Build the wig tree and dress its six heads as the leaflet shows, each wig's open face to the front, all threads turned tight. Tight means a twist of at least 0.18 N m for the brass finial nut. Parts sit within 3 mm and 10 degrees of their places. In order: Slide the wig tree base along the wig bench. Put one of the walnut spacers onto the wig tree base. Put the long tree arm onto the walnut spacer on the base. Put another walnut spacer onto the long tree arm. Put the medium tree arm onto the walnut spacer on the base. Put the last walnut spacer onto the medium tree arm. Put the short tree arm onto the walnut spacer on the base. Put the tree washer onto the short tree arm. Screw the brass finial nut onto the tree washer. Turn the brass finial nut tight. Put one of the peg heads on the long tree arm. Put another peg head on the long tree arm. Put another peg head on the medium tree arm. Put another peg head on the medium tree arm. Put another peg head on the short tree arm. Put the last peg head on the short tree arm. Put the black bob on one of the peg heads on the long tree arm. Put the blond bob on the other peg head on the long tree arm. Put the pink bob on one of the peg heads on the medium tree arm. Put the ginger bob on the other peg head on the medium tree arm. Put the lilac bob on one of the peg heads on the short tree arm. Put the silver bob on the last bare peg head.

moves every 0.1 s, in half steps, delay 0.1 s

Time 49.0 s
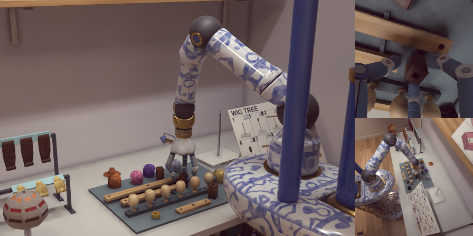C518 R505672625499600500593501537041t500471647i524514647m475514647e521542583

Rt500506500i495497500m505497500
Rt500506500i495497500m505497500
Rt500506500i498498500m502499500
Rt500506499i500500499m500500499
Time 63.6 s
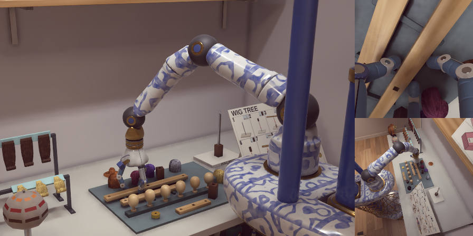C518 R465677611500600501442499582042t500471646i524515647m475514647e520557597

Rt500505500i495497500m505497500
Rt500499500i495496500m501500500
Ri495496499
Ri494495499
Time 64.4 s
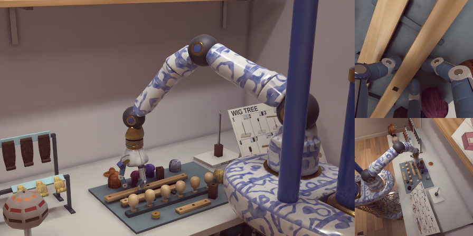C518 R465677611500600501442499582031t500472647i516511647m480512646e520557597

R500496500i486488491m514490493
R500478500i488489491m511490493
R500458500i491489493m506491495
R500440500i492489494
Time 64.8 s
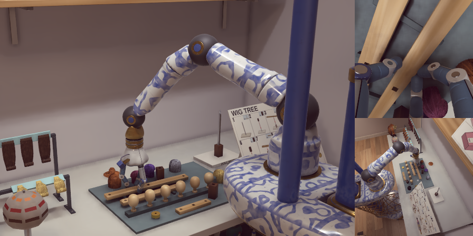C518 R465677611500600501442499582019t500473647i507510643m492510642e521556597

R501434498
R500440500i494488495
R500456500
R502476501
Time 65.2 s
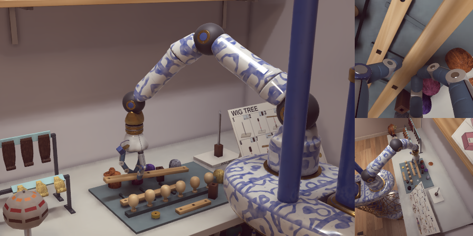C518 R465663611499600501442499582018t500473647i506510643m492510642e525548595

R500490500
hold
Ri495488494m505490495
R503498503
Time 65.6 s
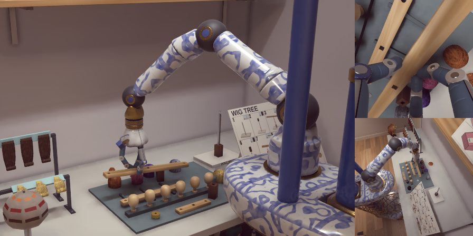C518 R465660611500600501442499582018t500473647i506510643m492510642e526546595

R513490516
R528478534501500498500
R544462553499500497500i496487495
R552452570500498496500e550478530
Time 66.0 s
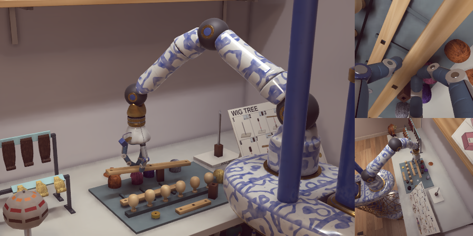C518 R468658615500600501442499582018t500473647i506510642m492510642e528544596

R558446576500498496500e554476527
R560440579500498496500e552476522
R560436577500498496500
R560436577500496496500
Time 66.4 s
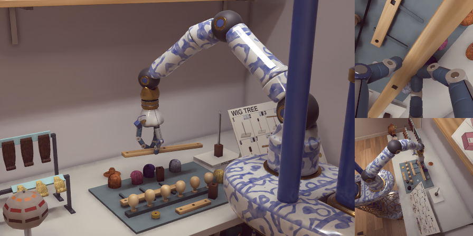C518 R480646631503600500441501581018t500473647i506510643m492510642e539539602

R560434577500498496500i496486495m504489496
R558436576500498496500
R560440579500498496500
R563448580500498496500
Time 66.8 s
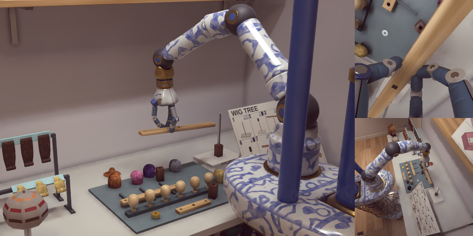C518 R493632647505600500440503580018t500473647i506510643m492509642e549535605

R566458584500498494500
R567468586500496494500
R569478589
R572486592500498496500i497486495
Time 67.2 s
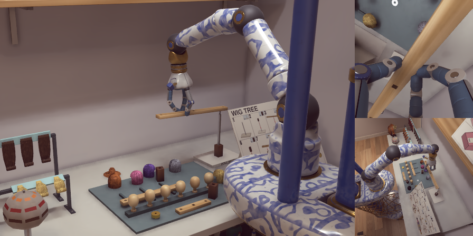C518 R505624663508600500438505579018t500473647i506509643m492509642e555536609

R572492592500498496500
R568498591500498496500
R567500586501498496500
R562502578502498494500
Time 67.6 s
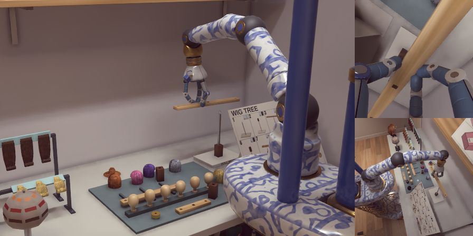C518 R522621685511599499437508577018t500473647i506509643m493509642e558546618

R547500561501498496500
R531500542
R515498521
R506498507t500518492i498486495m502489496
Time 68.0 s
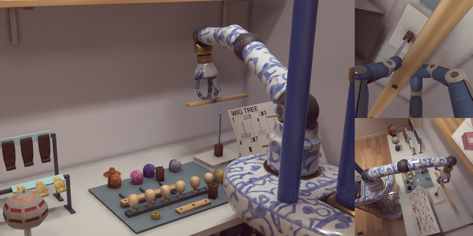C518 R532621698513599499436509576018t500473647i506509643m493509642e558560625

hold
R500500500501500498500
hold
R498498499
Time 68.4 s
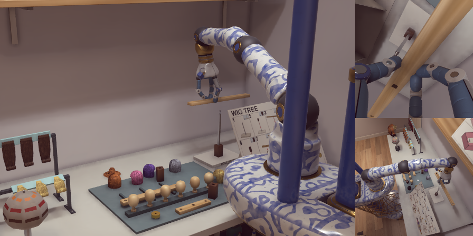C518 R533621699513599499436509577018t500472647i506509643m492508642e558561625

R499498497
R499506487503500499500
R497514473505500498500i499486496
R497518463505502498500
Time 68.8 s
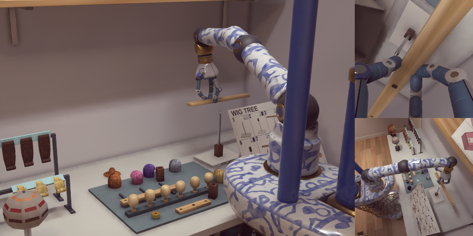C518 R533621699514599500436509577018t500472647i507509643m492508642e558559624

R498518461503502497500e521450480
R500520472e515472489
R499522485
R498522493500500500500
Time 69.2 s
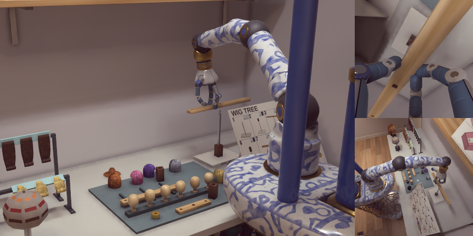C518 R533626691516599503437508577018t500472647i507508643m492508642e562548620

R499520497
hold
R500502500
hold
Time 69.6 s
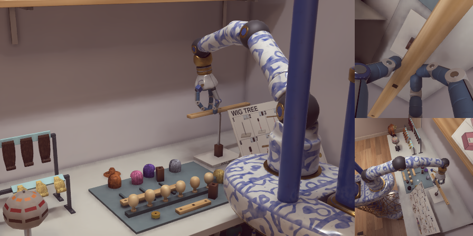C518 R532630690516599503437508577018t500472647i507508643m492508642e562548621

Rt500519492i500486496m501489496
R500500500
R500508500
R501518498
R500524500
